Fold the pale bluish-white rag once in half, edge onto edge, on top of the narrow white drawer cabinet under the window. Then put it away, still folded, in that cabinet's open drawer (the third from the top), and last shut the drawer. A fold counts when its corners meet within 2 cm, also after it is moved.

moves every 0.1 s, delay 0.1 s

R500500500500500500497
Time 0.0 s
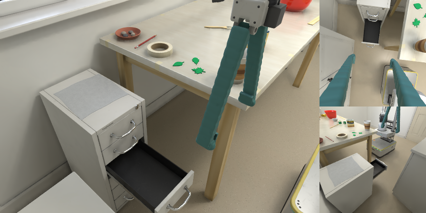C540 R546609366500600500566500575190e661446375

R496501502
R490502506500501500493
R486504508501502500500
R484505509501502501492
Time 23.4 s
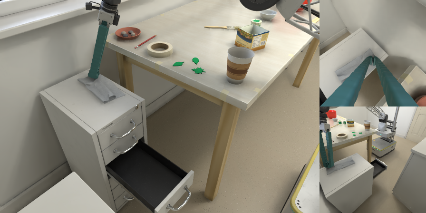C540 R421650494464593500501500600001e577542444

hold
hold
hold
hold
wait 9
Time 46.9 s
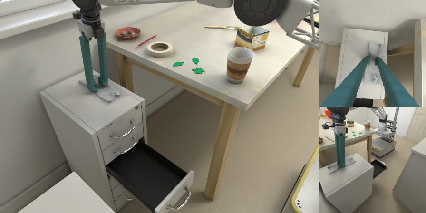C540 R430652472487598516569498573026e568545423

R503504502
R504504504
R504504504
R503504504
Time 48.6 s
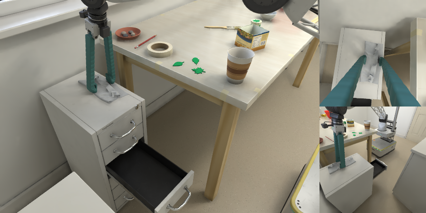C540 R433652476485598514568500573077e572538425

R504503505
R505503505
R505497504501500499500
R503486502
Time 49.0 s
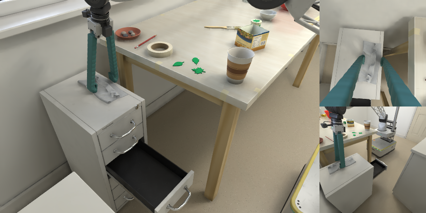C540 R435653478485598514569500573088e573535426

R501476498500500499495
R503470492499502498500
R506476483498504497481
R509485472496505496500
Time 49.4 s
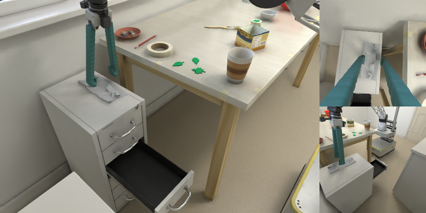C540 R436643476487598514570500571088e574534426

R510492468495506496473
R509496472496506496500
R507497481497504497500
hold
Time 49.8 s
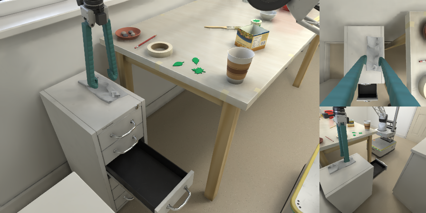C540 R439640464492599509576500566062e572535421

R502500498
hold
R500499500
hold
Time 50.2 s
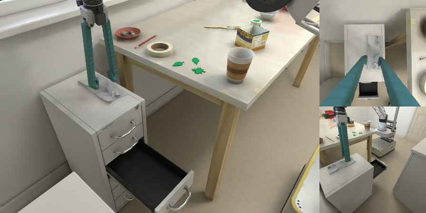C540 R440640463493599508576500565061e572535421

hold
R499503496502507500485
R498506493503514499470
R498507490505517499500
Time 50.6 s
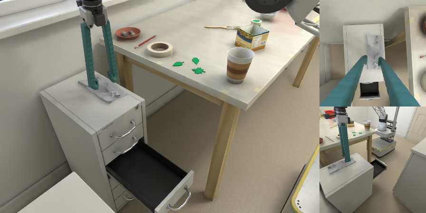C540 R440640461494599510580499560060e571536420

R499508492505518499460
R498507491505517500465
R498512492505516499469
R500516494504512499500
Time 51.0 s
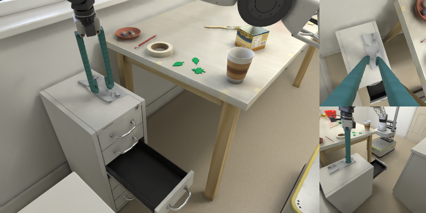C540 R439644458498598517592495538029e567542414

R500522497502507499500
R503518500501503500500
R505515501500501500511
R504506501
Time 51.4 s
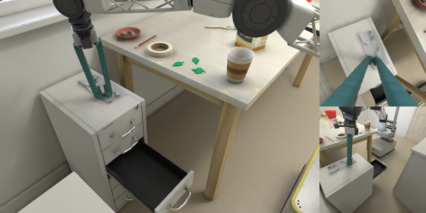C540 R439652457501598520596493528012e564548411

R503502501499500501522
R503502501
R505502501500500501525
R506502501500500501500
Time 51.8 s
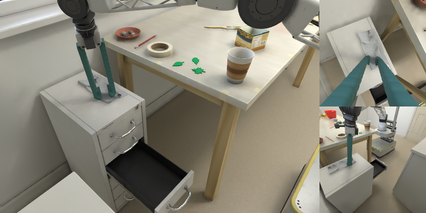C540 R441652457500598520596494528033e567543412

R507502502500500501518
R506502502
R506502502499500501517
R507502502
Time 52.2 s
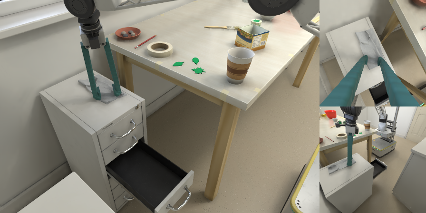C540 R443652458498598520596496528056e570535412

R507502502500500501518
R507502502500500501500
R507502502500500501516
R507502502
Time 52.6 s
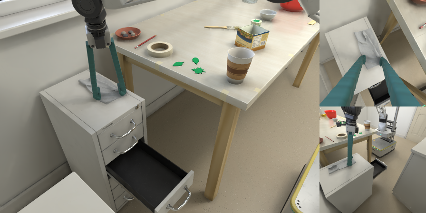C540 R446652459495598519596499528079e574527412

R507501502
R506501503
R506502503499500500500
R504502502499500501500
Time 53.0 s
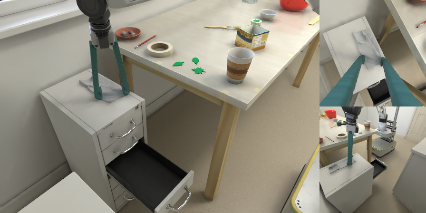C540 R448653459495598519596499528088e576523413

R502501501
R500492500
R499482500500499500494
R497473502500496500500
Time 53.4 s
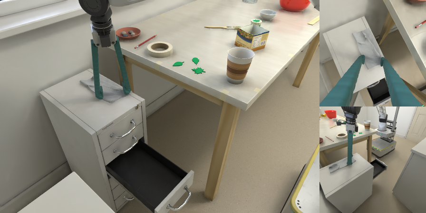C540 R449651460495598518596500528088e577522413

R494473504500492500490
R490480507500488500500
R487489508500485499490
R485496509499483500500
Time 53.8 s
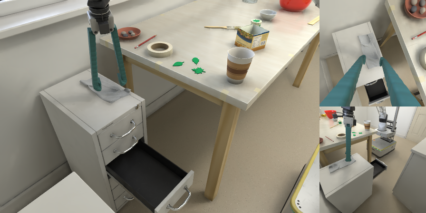C540 R446641462493598517591499541077e578521414

R485498508499483500492
R485497509500483501500
R485499508500483500493
R487497509499483500500
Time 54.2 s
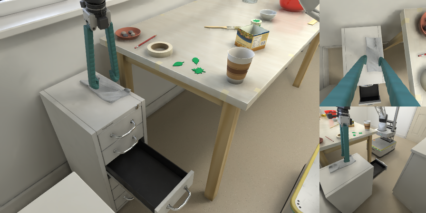C540 R440640465490598514578499562064e576527418

R488499508499485500500
R492498505500491501500
hold
hold
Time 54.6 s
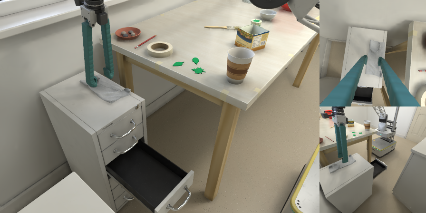C540 R436640468487599511566500575060e573534422

hold
hold
R506503504498493498491
R512505507497485496482
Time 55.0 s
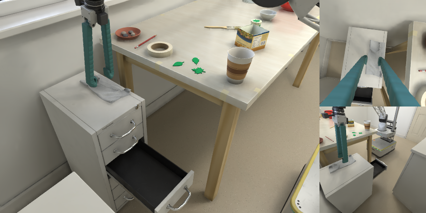C540 R436640468487599511565500576060e573533422

R516507510496482495500
R515506509496482495473
R516510509496482494500
R515514508496484495500
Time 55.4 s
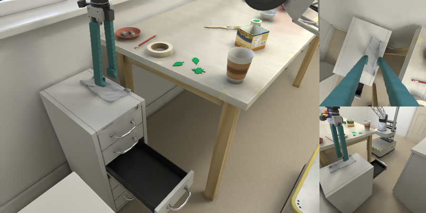C540 R442643471492600504544500590049e573537428

R510518506498489496500
R504520503499495498500
R501521500
R501516500500500500507
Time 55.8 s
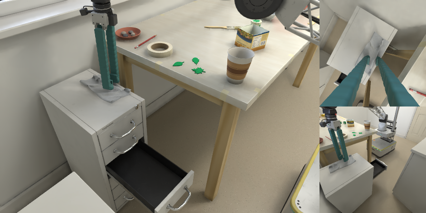C540 R445651473496600500531501595033e571544433

R500507499500501500500
R499503499500502500515
R499503499500504500500
R498503498500505500519
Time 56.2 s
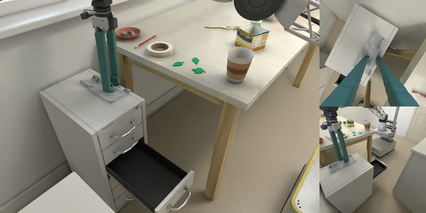C540 R445653473497600500533501594042e571545432

R497503497500506500500
R497503497500506500500
R497503496500505500500
R497503496500504501500
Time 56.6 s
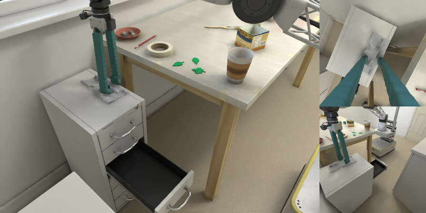C540 R444653472497600501541500591057e570547431

R497503497500503501500
R499501499
R500491500
R499479499500501500506
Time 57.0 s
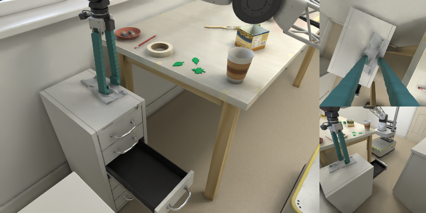C540 R444653471496600501543500590057e570547431

R495470497501505502500
R491472493503509505513
R488477491505512507500
R487486490505512507500
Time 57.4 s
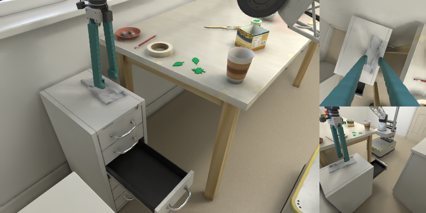C540 R441642469492600504551500586065e571541428

R491496493503508505500
hold
R500499501
hold
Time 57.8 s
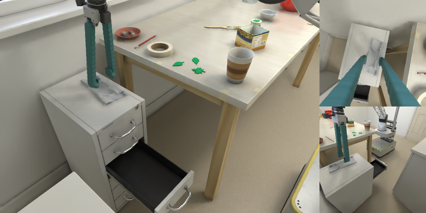C540 R438640467488599509559500581070e575531423

hold
R493500505501499502491
R485500510502498503478
R480501513503497504500
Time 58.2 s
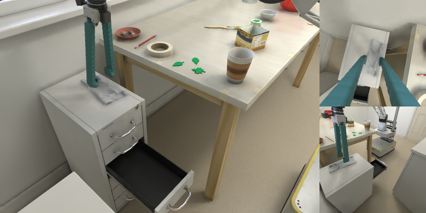C540 R436639468486598510558500581070e575531423

R478502515503496505465
R477501516504496506500
R476500517504496506460
R476500516504496506468
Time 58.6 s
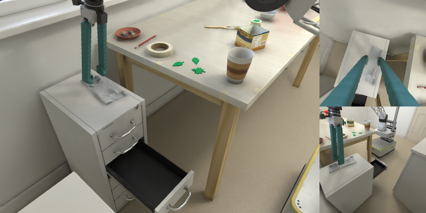C540 R427640475479597513554500584049e573536425

R477501516503496506469
R480501513503497506500
R485500510503498505500
R491498505
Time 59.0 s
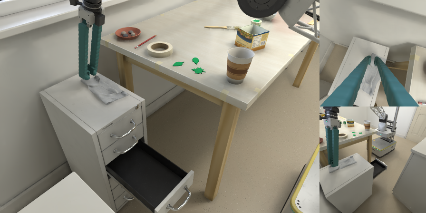C540 R418641481472595516550500587014e571541427

R497499502
hold
hold
R508500492498503498500
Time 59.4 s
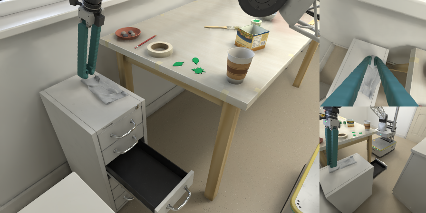C540 R417641482470594517549500587014e571541427

R516501483496506495503
R523501475495509493500
R527503472495511491504
R527507473495511491500
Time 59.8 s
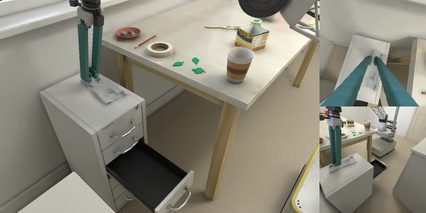C540 R424641474478597514558501582014e571540425

R523514477495509492500
R515520486496505495500
R506524495
R502522500
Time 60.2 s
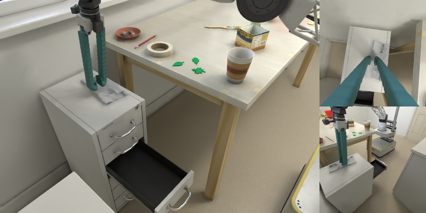C540 R431647466487599511566500575018e569542422

R501515499
R504506494
R507502489
R509502485
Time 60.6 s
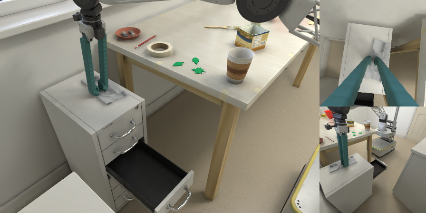C540 R432652465488599510566500575018e569542422

R509502485
R509502485
R509502486
R509502486
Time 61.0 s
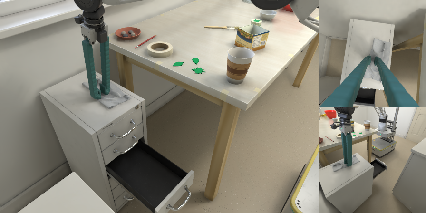C540 R436652458488599511566500575018e572533418

R509502486
R509502485
R508502486
R506502491
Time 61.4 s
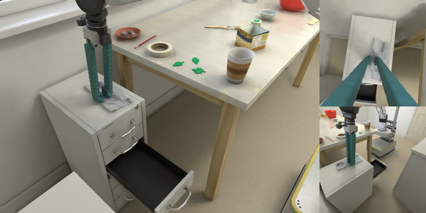C540 R439652452488599511566500575018e575526414

R503500497
R501489501
R498476503
R491470510500495501500
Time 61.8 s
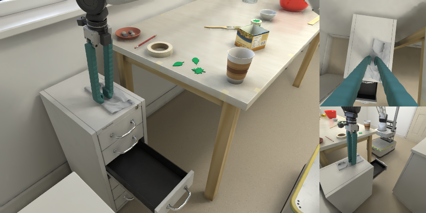C540 R440650451488599511566500575018e576523413

R483476518501489501497
R477487525501485502500
R473495527502483503500
R475499525502485503500
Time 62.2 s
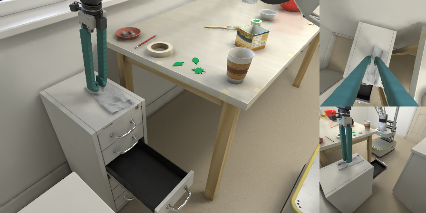C540 R433641459485598509553500585018e574529417

R479499521502488503500
R488499512501493502500
hold
hold
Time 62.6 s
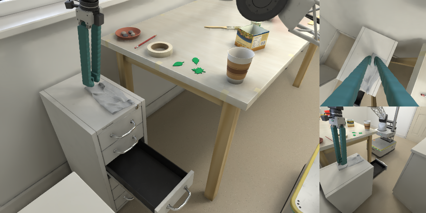C540 R426641466482598508540500592015e569542424

hold
hold
hold
hold
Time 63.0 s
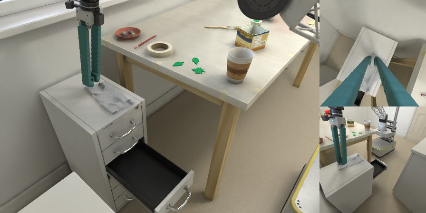C540 R426641466481598508540500592015e570541423

hold
hold
R501509496500500498503
R503519493501500496500
R503526494
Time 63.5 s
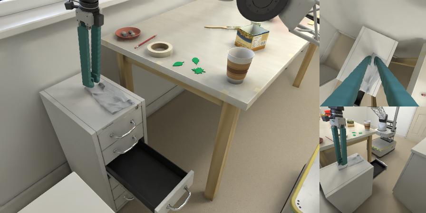C540 R426643465483598508540499592015e569542423

R502521498
R501516501
R501513502500500500508
R501506502
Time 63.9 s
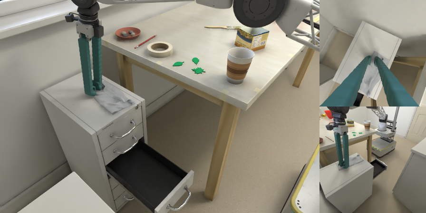C540 R427652464485598509540498592019e568546422

R501502501500500500512
R500502501501500499500
R501501502504500498512
R501500503507500497500
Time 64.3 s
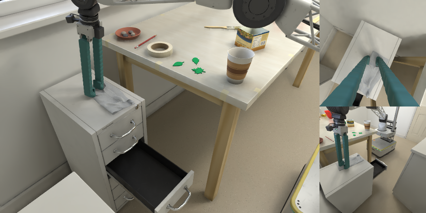C540 R427652465485598510540497592035e567546422

R501500503509500496511
R502500504507500497500
R502501504504500498511
R502502505
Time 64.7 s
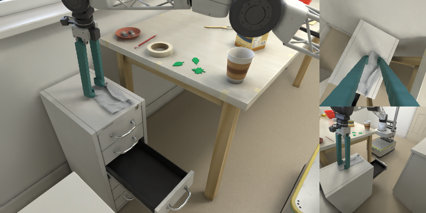C540 R428651466489598518539487591051e565551418

R502502504500500500511
R502503505498500501500
R502503505497500502511
R502503505496500502500
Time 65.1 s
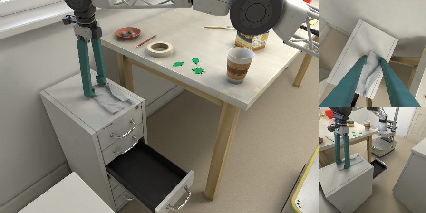C540 R428651468489598517539489591066e565550419

R502504505496501502512
R502503506496500502500
R502503505496500502511
R502503505497500501500
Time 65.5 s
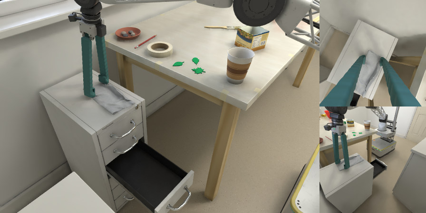C540 R429652470486598510539496592083e568546424

R502502505498500501510
R502502505
R503502505
R502501504500500500500
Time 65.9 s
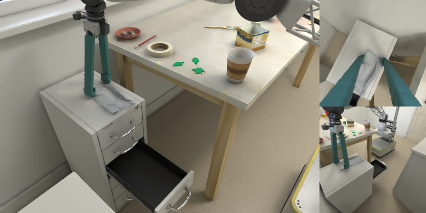C540 R430653472484598507540499592096e570544427

R502502504
R501502503500500500500
R501501502500500500500
R501492501
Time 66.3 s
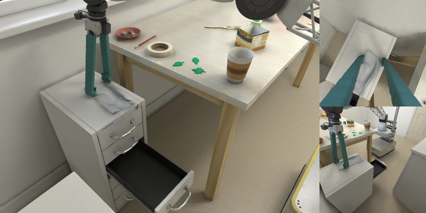C540 R431653473484598506540501592096e571543428

R500481500501500500490
R500473497501502500491
R502474494501504499477
R503482491500505499500
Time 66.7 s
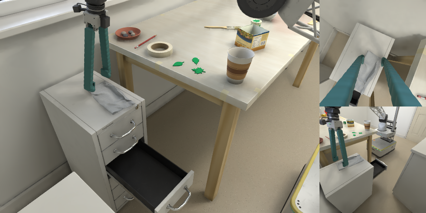C540 R431645473484598507541500591093e571542428

R502489489500506499469
R502495489500506499500
R502497489499506499460
R503497490499506499461
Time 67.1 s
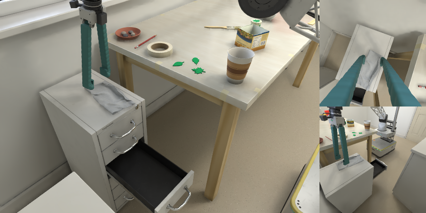C540 R432641468486599509549499587080e571541425

R503498489499506499460
R503498488499506499463
R503497489499506499460
R503498489499507499467
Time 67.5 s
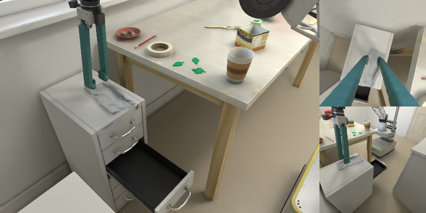C540 R433640463488599508556500583045e570540422

R502498490500506499500
R502499493500504500500
hold
hold
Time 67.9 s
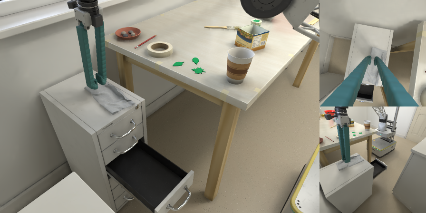C540 R434640460489599509562500578016e570539419

hold
hold
R505504501500505498500
R510510501501511496497
